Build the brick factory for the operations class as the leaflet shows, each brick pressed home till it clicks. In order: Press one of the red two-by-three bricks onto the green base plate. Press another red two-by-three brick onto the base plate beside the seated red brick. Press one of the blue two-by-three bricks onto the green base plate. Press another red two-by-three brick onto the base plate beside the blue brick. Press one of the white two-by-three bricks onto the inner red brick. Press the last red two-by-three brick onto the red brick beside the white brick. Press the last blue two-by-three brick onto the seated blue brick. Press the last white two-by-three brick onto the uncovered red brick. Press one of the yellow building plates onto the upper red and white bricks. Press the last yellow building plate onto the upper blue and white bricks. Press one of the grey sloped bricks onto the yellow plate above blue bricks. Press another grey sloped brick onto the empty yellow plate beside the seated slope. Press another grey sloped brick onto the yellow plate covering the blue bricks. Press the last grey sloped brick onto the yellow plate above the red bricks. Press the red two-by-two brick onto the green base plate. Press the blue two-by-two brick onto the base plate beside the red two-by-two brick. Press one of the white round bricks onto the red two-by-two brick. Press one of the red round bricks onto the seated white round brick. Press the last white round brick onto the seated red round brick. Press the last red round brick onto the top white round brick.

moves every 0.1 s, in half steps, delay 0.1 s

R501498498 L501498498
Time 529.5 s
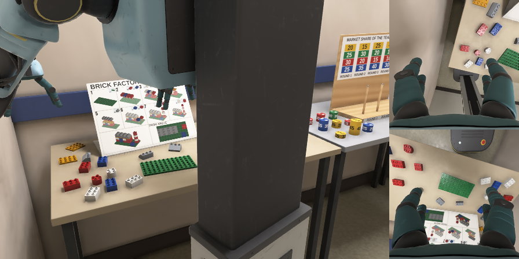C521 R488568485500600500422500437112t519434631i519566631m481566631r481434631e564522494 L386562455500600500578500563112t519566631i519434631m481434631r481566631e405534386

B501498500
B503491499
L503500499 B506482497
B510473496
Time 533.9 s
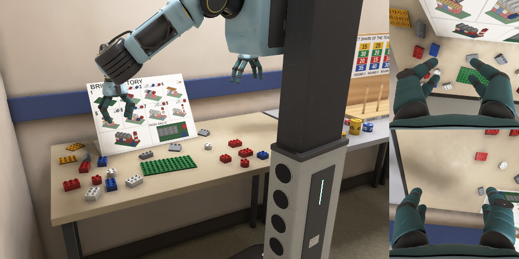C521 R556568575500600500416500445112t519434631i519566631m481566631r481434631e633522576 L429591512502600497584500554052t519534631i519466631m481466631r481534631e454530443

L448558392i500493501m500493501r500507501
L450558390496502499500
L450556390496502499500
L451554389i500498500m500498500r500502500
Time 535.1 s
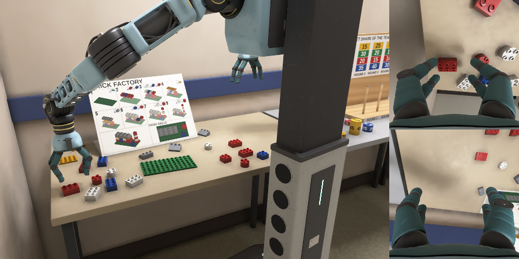C521 R556568575500600500416500445112t519434631i519566631m481566631r481434631e632522576 L404618457505600493585499552057t519537631i519463631m481463631r481537631e457524425

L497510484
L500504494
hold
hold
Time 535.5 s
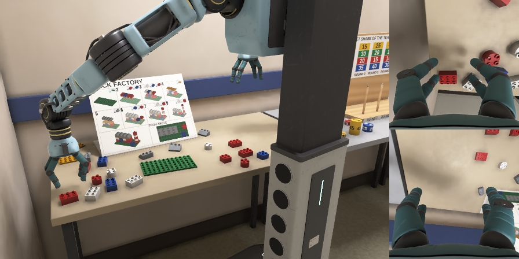C521 R556568575500600500416500445112t519434631i519566631m481566631r481434631e632522576 L403620455505600492586500552057t519537631i519463631m481463631r481537631e457525426

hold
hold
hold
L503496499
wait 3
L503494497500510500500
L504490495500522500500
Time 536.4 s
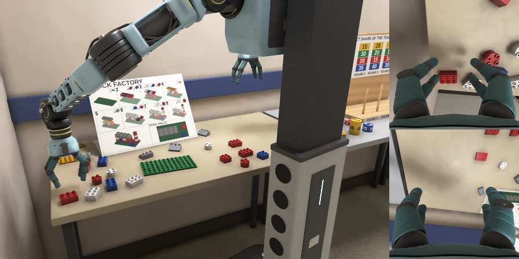C521 R556568575500600500416500445112t519434631i519566631m481566631r481434631e632522576 L403619455505600492586500552057t519537631i519463631m481463631r481537631e457525425

L503488492500538500500
L501488490500552500500
L502488488500566500500
L502490488500580500500
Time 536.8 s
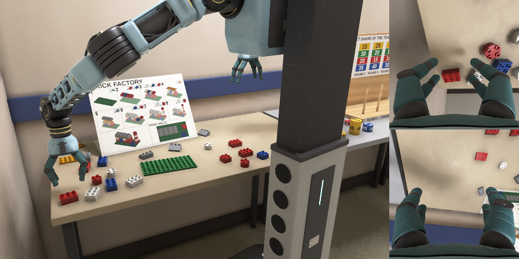C521 R556568575500600500416500445112t519434631i519566631m481566631r481434631e632522576 L403618454503600491594500534057t519537631i519463631m481463631r481537631e456522424

L502490488500590500500
L504492489500596500500
L503492491500598500500
L503494491500598500500
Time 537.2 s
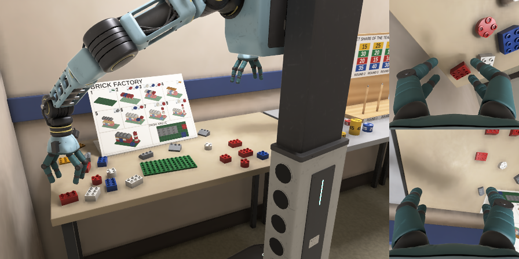C521 R556568575500600500416500445112t519434631i519566631m481566631r481434631e632522576 L403617452498600491598500481057t519537631i519463631m481463631r481537631e456518421

L503494491500598500500
L503494491500598500500
L501494490500598500500
L503496491501598498500
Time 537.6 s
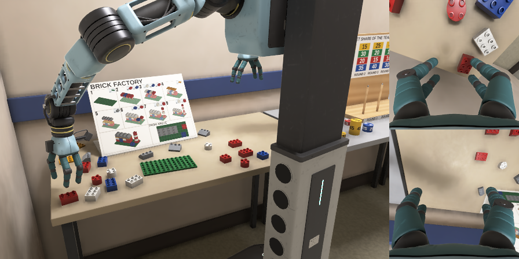C521 R556568575500600500416500445112t519434631i519566631m481566631r481434631e632522576 L403616450493600494570500428057t519537631i519463631m481463631r481537631e455513418

L503496491500598500500
L504496489500598500500
L502496488500598500500
L502498488500598500500
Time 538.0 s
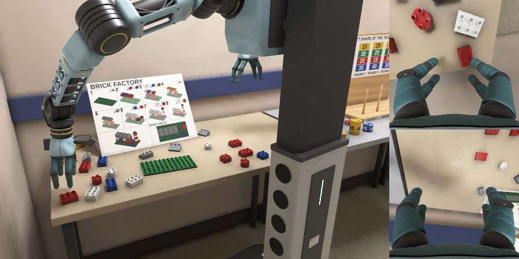C521 R556568575500600500416500445112t519434631i519566631m481566631r481434631e632522576 L403615449491600499516500401057t519537631i519463631m481463631r481537631e454508417

L502500488500598500500
L504502489500596500500
L502504488499590502500
L504506487499580502500
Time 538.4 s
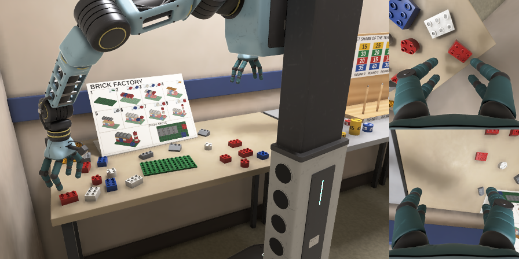C521 R556568575500600500416500445112t519434631i519566631m481566631r481434631e632522576 L403616447492600504457501410057t519537631i519463631m481463631r481537631e454507417

L504508489499568502500
L504510489500556500500
L503512492500542500500
L504514495500526500500
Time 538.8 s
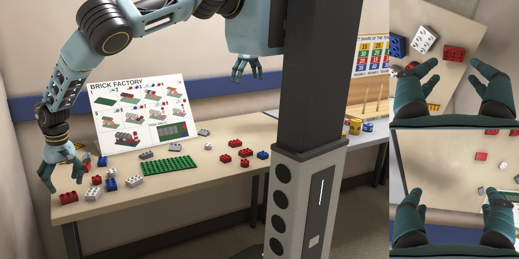C521 R556568575500600500416500445112t519434631i519566631m481566631r481434631e632522576 L403617445494600507422500437057t519537631i519463631m481463631r481537631e455509416

L503510499500514500500
L503504499
hold
hold
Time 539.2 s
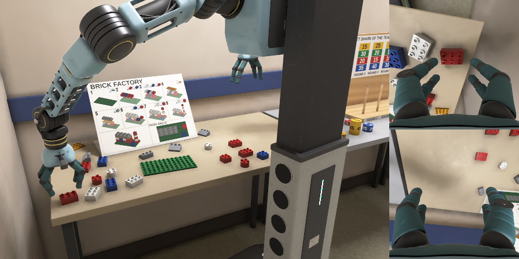C521 R556568575500600500416500445112t519434631i519566631m481566631r481434631e632522576 L403619444496600508415501447057t519537631i519463631m481463631r481537631e457513416

hold
L504502508499500502500
L504506512
L502510511
L503514505
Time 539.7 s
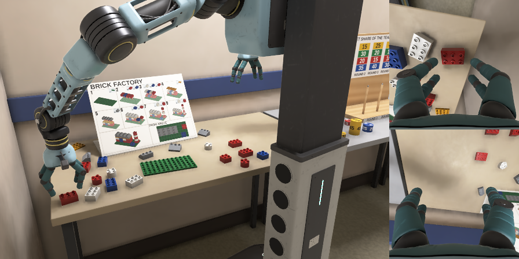C521 R556568575500600500416500445112t519434631i519566631m481566631r481434631e632522576 L404620445495600508415500447057t519537631i519463631m481463631r481537631e457513416

L502522501
L503526499
L502522501
L502516501
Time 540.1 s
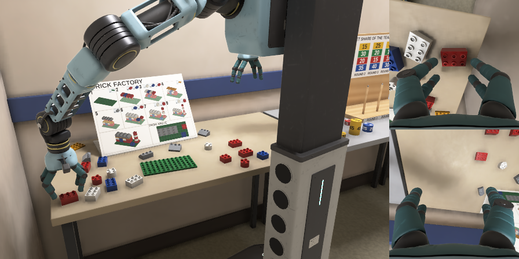C521 R556568575500600500416500445112t519434631i519566631m481566631r481434631e632522576 L404624446495600508415500447057t519537631i519463631m481463631r481537631e458518417

hold
hold
hold
Lt500495500i500505500m500505500r500495500
hold
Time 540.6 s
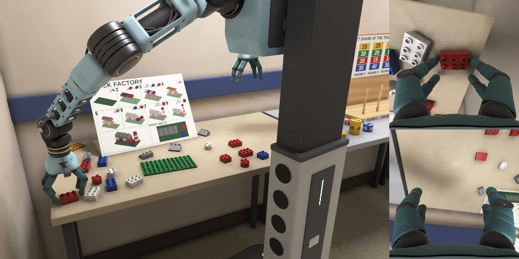C521 R556568575500600500416500445112t519434631i519566631m481566631r481434631e632522576 L403626446495600508415500447057t519537631i519463631m481463631r481537631e459521418

Lt500495500i500505500m500505500r500495500
Lt500495500i500505500m500505500r500495500
Li500505499m500505499r500495499
Lt500495499i500508498m500508498r500492498
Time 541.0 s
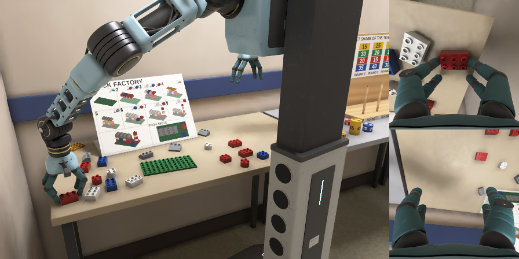C521 R556568575500600500416500445112t519434631i519566631m481566631r481434631e632522576 L403626446495600508415500447046t519531631i519468631m481468631r481532631e459521418

Lt500495499i500509498
L503494499i500508499m500506499r500494499
L503490499t500495499m500503500r500497500
L503480499
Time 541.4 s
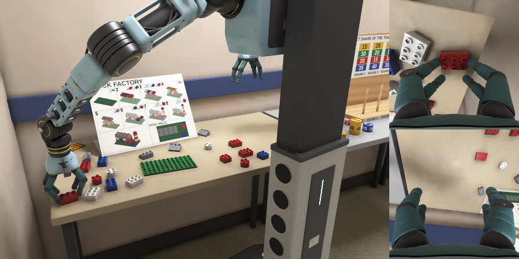C521 R556568575500600500416500445112t519434631i519566631m481566631r481434631e632522576 L403626446495600508415500447044t519530631i519470631m481476630r481524630e459520418

L503470499
L503462499
L502462501
L502474501
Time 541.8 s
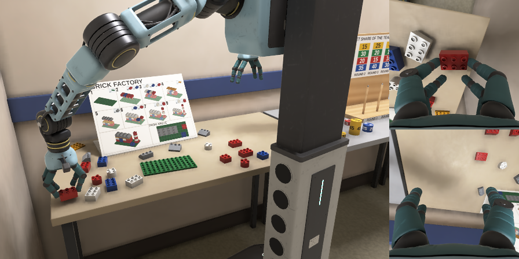C521 R556568575500600500416500445112t519434631i519566631m481566631r481434631e632522576 L404622446495600507415500447044t519529631i519470631m481477630r481523630e457515417

hold
hold
hold
L510490508500502500500
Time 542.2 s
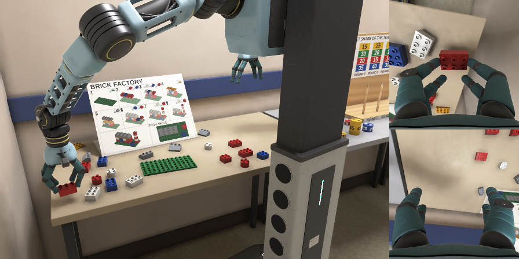C521 R556568575500600500416500445112t519434631i519566631m481566631r481434631e632522576 L403619446495600508415500447044t519529631i519470631m481477630r481523630e456512416

L517484518500504500500
L530478536500510500500
L542478550500514500500
L556474565500524500500
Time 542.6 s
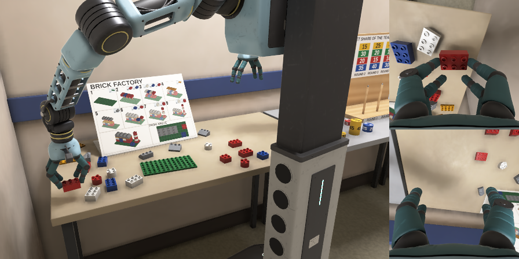C521 R556568575500600500416500445112t519434631i519566631m481566631r481434631e632522576 L407616450495600508413499450044t519529631i519470631m481477630r481523630e455508416

L566472579500534500500
L574468586500550500500
L578464589501564498500
L581458586501580498500
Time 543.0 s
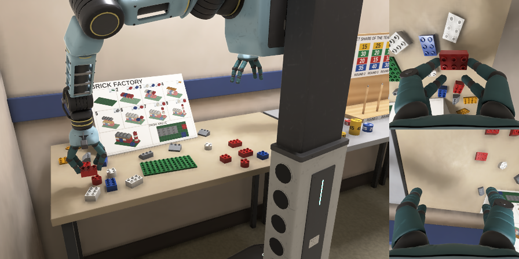C521 R556568575500600500416500445112t519434631i519566631m481566631r481434631e632522576 L418612464496600508404499472044t519529631i519470631m481477630r481523630e451500419

L583456579501590498500
L589462568501598498500
L594470559501600498500
L600484553501602498500
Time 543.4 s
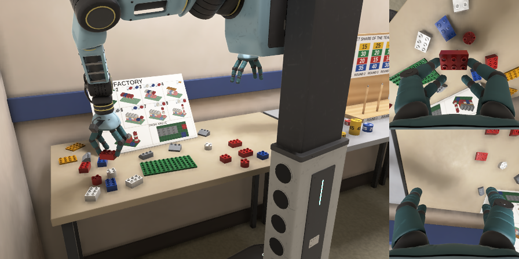C521 R556568575500600500416500445112t519434631i519566631m481566631r481434631e632522576 L433605478502600508404500526044t519529631i519470631m481477630r481523630e449497421

L606496548503600499500
L610508550503592499500
L612516550500582500500
L610524550500566500500
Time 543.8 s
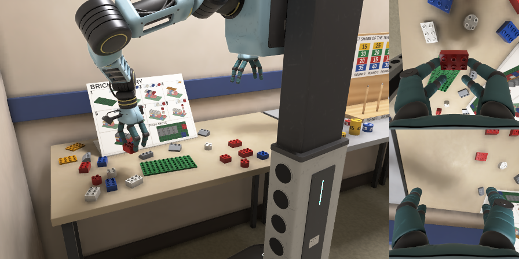C521 R556567575500600500416500445112t519434631i519566631m481566631r481434631e632522576 L452605487507600506435500576044t519529631i519470631m481477630r481523630e454509418

L603528545500552500500
L591534537500536500500
L575538529500524500500
L552542520502516501500
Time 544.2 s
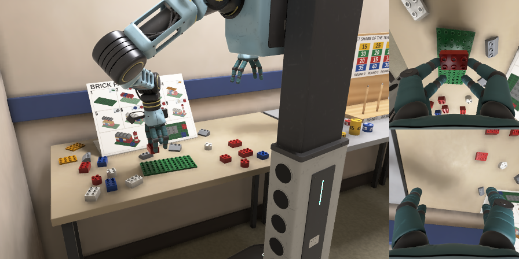C521 R556568575500600500416500445112t519434631i519566631m481566631r481434631e632522576 L469610495508600503462500593044t519529631i519470631m481477630r481523630e460525422

L534544511503510499500
L518542504
L508536501
L503522499500500500500
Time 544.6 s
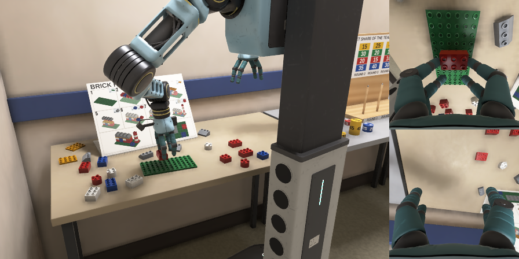C521 R556568575500600500416500445112t519434631i519566631m481566631r481434631e632522576 L475618497508600503468500595044t519529631i519470631m481477630r481523630e464533425

hold
hold
hold
L503506505500502500500t500493499i500512498m500503499r500497499
L502514511500504500500t500486497i500523494m500514496r500486496
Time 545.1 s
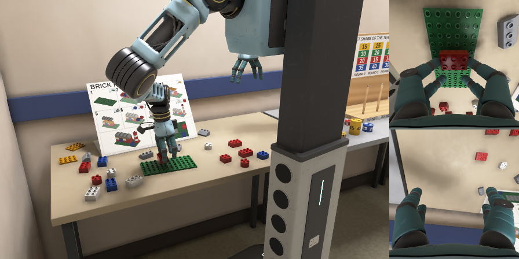C521 R556568575500600500416500445112t519434631i519566631m481566631r481434631e632522576 L475620497508600503468500595044t519529631i519470631m481477630r481523630e465535425

L502516511t500477493i500534487m500526489r500474489
L501512504t500476492i500537485m500525489r500475489
L502508501t500473491i500540483m500518491r500482491
L501506498m500512494r500488494
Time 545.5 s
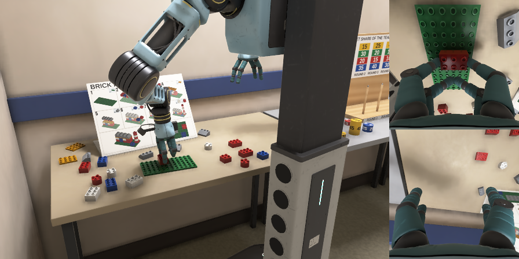C521 R556568575500600500416500445112t519434631i519566631m481566631r481434631e632522576 L475622499509600502470500595041t519528630i519471631m481494624r481506624e466537427

L501506498
L501506498
L501508498
L501510498
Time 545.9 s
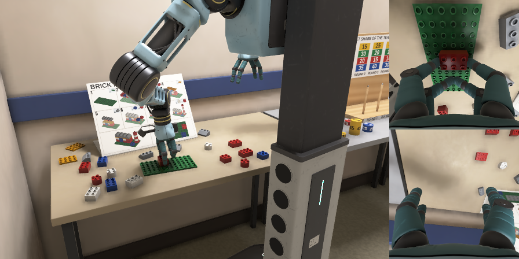C521 R556568575500600500416500445112t519434631i519566631m481566631r481434631e632522576 L475624499509600503470500595041t519527630i519470631m481495625r481506625e466537428

L501512498
L501516498
L501522498
L501526498
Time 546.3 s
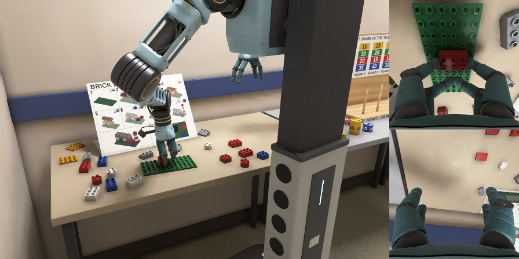C521 R557568575500600500416500445112t519434631i519566631m481566631r481434631e632522576 L475624499508600503470500595041t519527630i519470631m481494625r481506625e466538428

hold
hold
L501520496
hold
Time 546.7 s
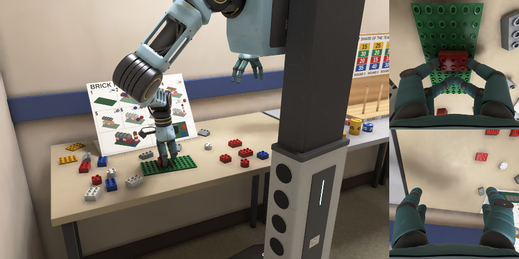C521 R557568575500600500416500445112t519434631i519566631m481566631r481434631e632522576 L475625499507600502470500595041t519527630i519470631m481495625r481506625e467539429

hold
L501510496t500487497i500522495m500506497r500494497e508504494
L501500496t500499500i500499500m500501500r500501500
L501498496t500502500i500498500m500498500r500502500
L501496496t500504500i500496500m500496500r500504500
